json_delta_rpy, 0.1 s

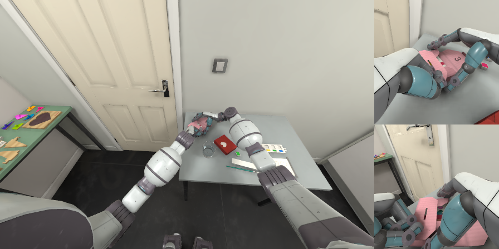R 737 -10 827, -35 56 -76, 79 61 8, 119, tips 21 -17 150, 30 128 154, 6 133 153. L 658 -25 813, 26 -62 -74, -84 -52 14, 0, tips 46 -80 126, 29 -55 78, 8 -50 80. Base. Camera 115 9 1539, 66 8 -75, 12 -99 0

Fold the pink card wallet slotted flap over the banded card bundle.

{"left": {"position": {"x": 0.1, "y": 0.1, "z": -1.0}}}
